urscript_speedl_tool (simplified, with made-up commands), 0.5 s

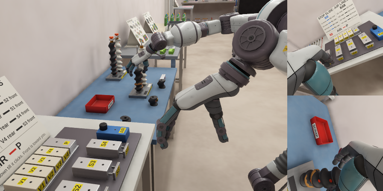R -57 497 1521, -15 87 48, -95 1 -31, 68, tips 21 14 153, 34 102 155, 9 102 154. L 108 335 505, 0 100 0, 100 0 0, 119, tips 22 14 152, 30 -130 154, 6 -130 154. Base. Camera 664, -1 40 92, 100 4 0

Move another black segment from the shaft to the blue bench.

right: speedl(in_tool([-0.001, 0.000, 0.001, 0.01, 0.01, 0.02]), a=5)
right: rq_move(137)
right: set_thumb([0.000, 0.015, 0.000])
right: set_index([0.000, -0.014, 0.000])
right: set_middle([0.000, -0.010, 0.000])
left: speedl(in_tool([0.000, 0.000, 0.000, 0.00, 0.00, 0.00]), a=5)
left: rq_move(0)
left: set_thumb([0.000, 0.000, 0.000])
left: set_index([0.000, 0.000, 0.000])
left: set_middle([0.000, 0.000, 0.000])
set_base([0.000, 0.000, 0.000])
